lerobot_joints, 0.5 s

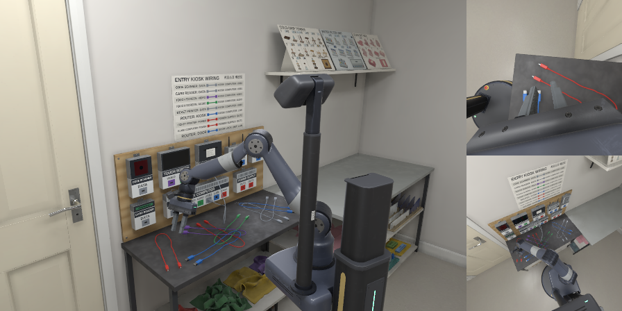R joints -44 44 70 26 61 -95, 398 445 150, -18 35 -92, 80 59 7, 28. Torso joints 442. Base. Camera -828 842 820, 85 -46 -27, -48 -88 0
{"j1.pos": -44.1, "j2.pos": 44.0, "j3.pos": 70.0, "j4.pos": 25.6, "j5.pos": 61.5, "j6.pos": -94.8, "grip.pos": 25, "t1.pos": 442.3, "forward.pos": 0.0, "left.pos": 0.0, "turn_left.pos": 0.0}

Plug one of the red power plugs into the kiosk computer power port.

{"j1.pos": -45.5, "j2.pos": 60.2, "j3.pos": 50.8, "j4.pos": 33.7, "j5.pos": 78.6, "j6.pos": -123.0, "grip.pos": 25, "t1.pos": 442.3, "forward.pos": 0.0, "left.pos": -0.1, "turn_left.pos": 0.0}
